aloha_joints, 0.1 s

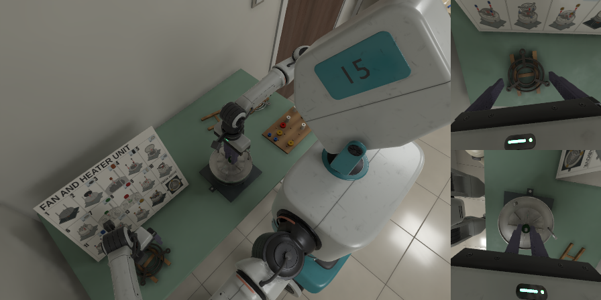R joints 95 9 -97 97 -86 84 -2, 390 28 947, 0 0 -100, 100 0 0, 22. L joints 107 90 -123 107 -95 75 28, 352 480 872, 0 0 -100, 17 -99 0, 125. Torso joints 391. Camera 59 388 1809, 37 -37 -85, -71 -71 0
[1.866, 1.566, -2.144, 1.871, -1.653, 1.305, 0.485, 0.98, 1.650, 0.156, -1.687, 1.696, -1.504, 1.458, -0.037, 0.17, 0.391]

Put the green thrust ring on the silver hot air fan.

[1.866, 1.566, -2.144, 1.871, -1.653, 1.305, 0.485, 0.98, 1.642, 0.155, -1.694, 1.695, -1.513, 1.451, -0.036, 0.25, 0.391]
